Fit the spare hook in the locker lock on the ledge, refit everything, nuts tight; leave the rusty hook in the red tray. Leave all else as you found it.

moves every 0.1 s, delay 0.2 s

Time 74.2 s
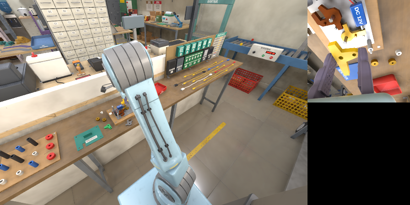C542 R447613383499600501446499584035e480532315

R446510484
R446513484
R446514483500501500500
R446516484
R446520484
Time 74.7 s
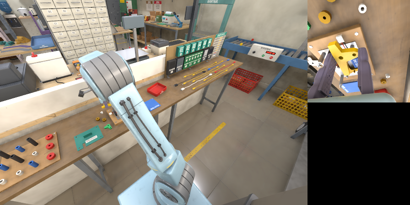C543 R418618374500600500447500585035e465539315

R452524486
R462526488
R477527493500500501500
R491525497
R499518499
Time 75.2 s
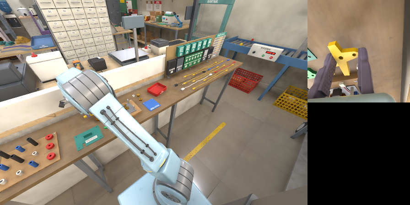C543 R395631367501600500447500585035e450551315

R500511500
hold
hold
R501502500500500500510
R501502500500500500508
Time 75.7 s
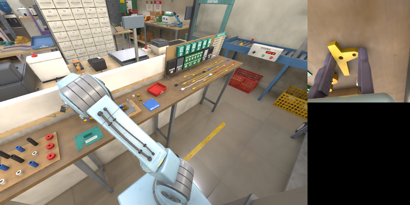C543 R395636367500600500447500585035e448552316

hold
hold
R500501500
R500491500
R501479501
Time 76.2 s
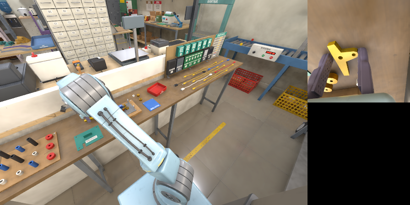C543 R395636367500600500447500585043e448553316

R518475502501509500500
R539479502500521500500
R553482502500533500500
R559485503500542500500
R562487502500548500500
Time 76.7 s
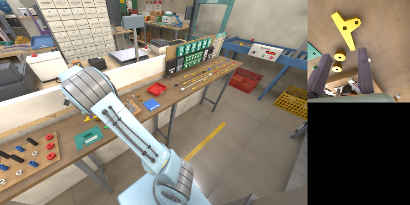C543 R409625368500600500473500596043e457543311

R562488502500549500500
R558490502500545500500
R554492502500538500500
R546495501500528500500
R535498501500518499500
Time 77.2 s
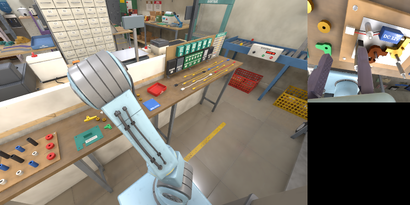C543 R443619370499600500558501581043e472532304

R520500501500509499500
hold
hold
hold
R500500500500500500471
hold
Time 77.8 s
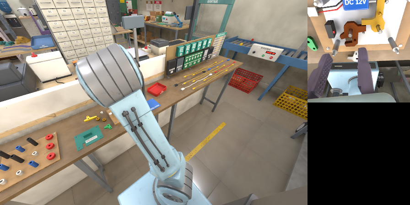C543 R450619370500600500567500574043e476530303

hold
hold
hold
hold
R500503500
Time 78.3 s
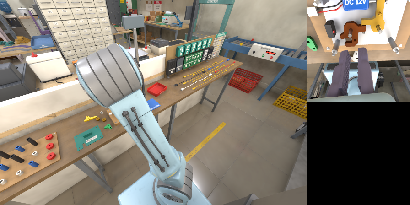C543 R451619370500600500567500574014e476530303

R499509499
R499515499500499500500
R500518500
R500517500
R498511498
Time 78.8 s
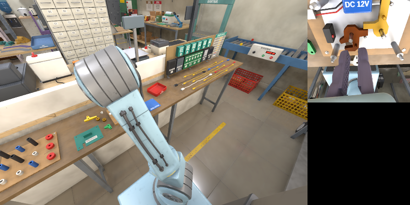C543 R450626370500600500567500574014e473532304

R498506498
hold
hold
R500501500500500500493
R500501500500500500493
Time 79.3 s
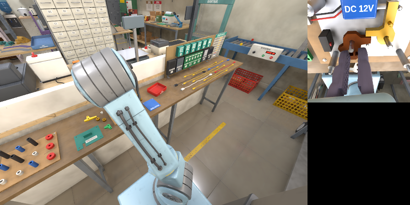C543 R450628369500600500567500574014e472532305

R500501500500500500493
R500501500500500500493
hold
hold
R500496500
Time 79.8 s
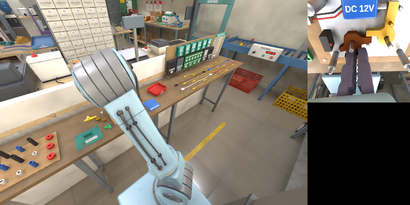C542 R450628369499600500567500574004e472532305

R500485499
R500472499
R500464501
R506466509500496500500
R518478524500488499500
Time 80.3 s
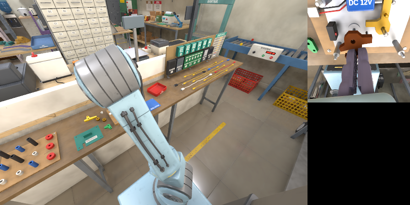C542 R450616369499600500566500575003e476530302

R529492537500480499500
R534499543500473500500
R535500544500469500500
R536501545500465500500
R535502545500462500500
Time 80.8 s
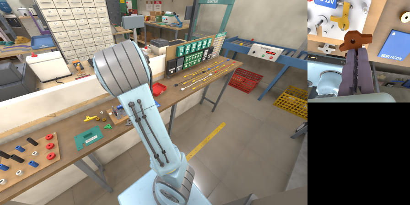C543 R466612390500600500526500596003e481531313

R534502543499461500500
R534503543500461499500
R534504543500461500500
R535504545500461500500
R535505544500465500500
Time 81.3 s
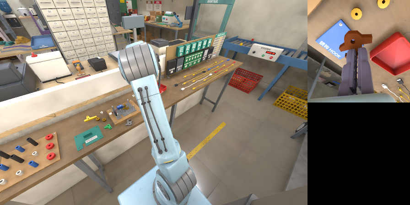C543 R485613414500600500455500589003e488538334

R534506542500469500500
R532509541500474500500
R525513534500480500500
R514518519501489500500
R506519507501495500500
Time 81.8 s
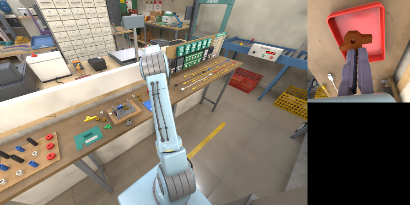C543 R500617434500600499420500560003e498551354

R500510501
R500503500
hold
hold
R502510504
R504519507
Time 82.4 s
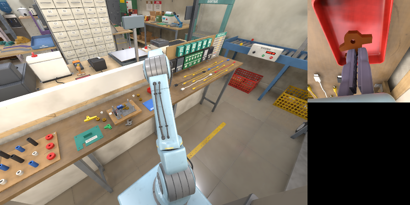C543 R502622436500600500417500557003e499553356

R504523508
R504519506
R502515504
R501509501
R500503500
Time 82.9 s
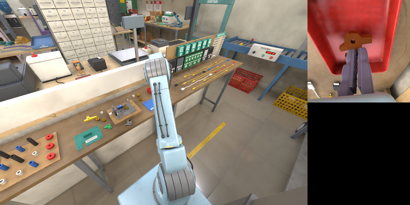C543 R503632439500600500418500557003e500558361

hold
hold
R500500500
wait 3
R500500500500500500510
R500500500500500500508
hold
hold
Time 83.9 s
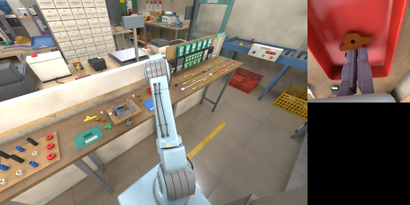C543 R503633439500600500418499557010e500558361

R500496500
R499485501
R496476495500498500500
R489475482500494500500
R481477468500490499500
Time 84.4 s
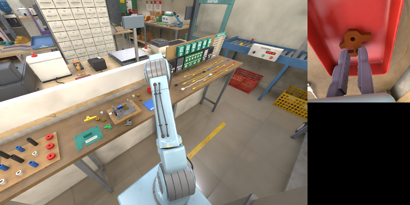C543 R503628439500600500417499556014e500556359

R475482458500486499500
R473488453500483500500
R473491452499481500500
R472493450499479500500
R471496451499477500500
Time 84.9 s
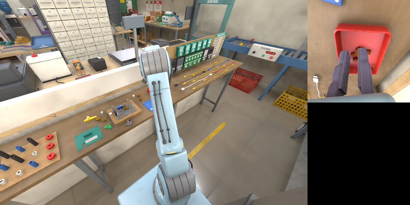C543 R492619419500600501406500535014e496539340

R471497450500476500500
R471499451500476500500
R472500451499476500500
R472502450499477500500
R472504451500479500500
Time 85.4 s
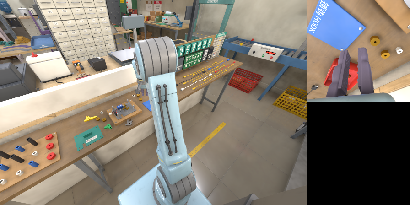C543 R475617389500600500401500487014e497529320

R472507452500479500500
R473510454499481500500
R476514458499485500500
R480518465500488500500
R487520478500492500500
